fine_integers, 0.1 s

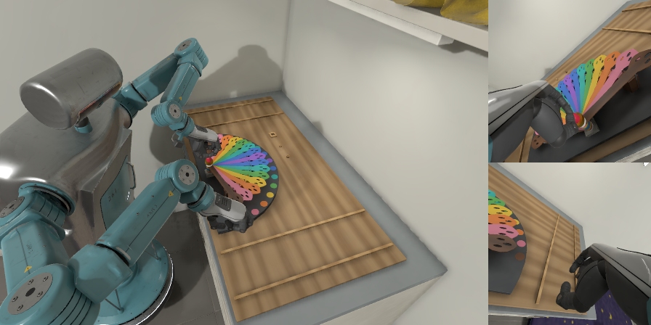R 558 -170 124, 0 0 -100, 100 0 0, 13, tips 17 27 107, 17 67 108, 6 43 74. L 451 132 100, 1 0 -100, -86 -50 -1, 0, tips 17 -40 105, 20 -50 106, 6 -45 63. Base. Camera 615 -570 719, -5 74 -67, 100 7 1
55772,-16957,12375,22191,22211,-53,1281,1738,2718,10668,1729,6650,10766,631,4347,7381,45063,13170,9993,-27207,15650,-204,0,1735,-4005,10471,1969,-5028,10594,610,-4498,6275,0,0,0

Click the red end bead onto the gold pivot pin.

55888,-16928,12357,22194,22212,-65,1283,1700,2740,10667,1692,6685,10798,630,4355,7400,44998,13266,9893,-27218,15692,2,0,1947,-5559,9586,2240,-3625,9722,609,-4497,6306,-1,20,-1
